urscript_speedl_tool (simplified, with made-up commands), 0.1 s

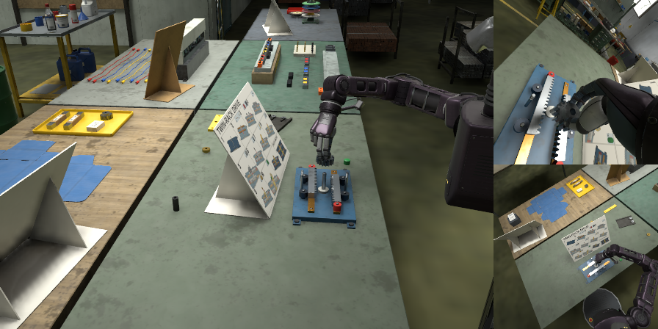R 224 607 1230, 0 100 0, -48 0 -88, 23, tips 13 21 104, 20 57 105, 5 57 105, -8 36 48, -18 35 43. Base. Camera 739, -1 46 89, 100 2 0

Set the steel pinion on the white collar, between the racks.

speedl(in_tool([0.008, 0.044, 0.035, 0.08, -0.03, -0.13]), a=5)
rq_move(230)
set_thumb([0.000, 0.000, 0.000])
set_index([0.000, 0.000, 0.000])
set_middle([0.000, 0.000, 0.000])
set_ring([0.000, 0.000, 0.000])
set_little([0.000, 0.000, 0.000])
set_base([0.000, 0.000, 0.00])
